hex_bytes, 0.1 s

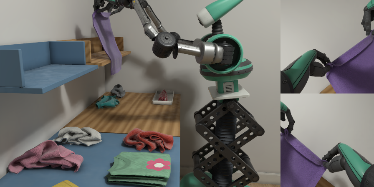R -190 -110 1749, -72 69 -9, -68 -73 -7, 0, tips 15 36 125, 26 50 126, 5 52 126, -10 43 56, -22 42 51. L -229 -102 1534, -66 69 28, 63 72 -28, 2, tips 14 -47 123, 24 -63 126, 6 -65 126, -10 -43 56, -22 -42 51. Base. Camera 511, 0 23 97, 100 0 0

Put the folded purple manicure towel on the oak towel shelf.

7E081E88B8237FC7FAFFF8008008008008008008008008008008008008008008007E27E488D7D48027F9FFF800800800800800800800800800800800800800800800800800800
